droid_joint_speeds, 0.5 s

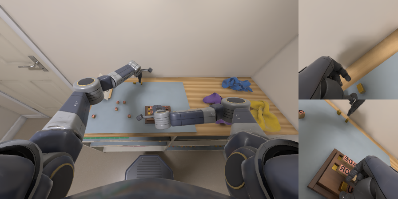R joints 28 62 -113 112 18 -85 97, 397 -41 60, 0 0 -100, 100 1 0, 12, tips 15 27 124, 15 66 125, 7 43 74, -10 41 66, -22 40 59. L joints 2 74 -92 28 62 -43 36, 736 75 69, 0 0 -100, -100 3 0, 16, tips 15 -25 124, 15 -69 126, 6 -43 73, -10 -40 66, -22 -39 59. Torso joints 662. Base. Head 0 54. Camera 107 0 663, 58 0 -82, 0 -100 0

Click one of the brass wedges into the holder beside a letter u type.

[0.00, -0.02, -0.03, -0.02, -0.03, 0.02, 0.01, 0.96, 0.000, 0.014, -0.002, 0.001, -0.011, -0.001, 0.000, 0.000, -0.005, 0.000, -0.001, -0.006, 0.000, -0.002, -0.001, 0.00, 0.00, 0.00, 0.00, 0.00, 0.00, 0.00, 0.84, 0.000, 0.000, 0.000, 0.000, 0.000, 0.000, 0.000, 0.000, 0.000, 0.000, 0.000, 0.000, 0.000, 0.000, 0.000, 0.000, 0.000, 0.000, 0.000, 0.00, 0.00]
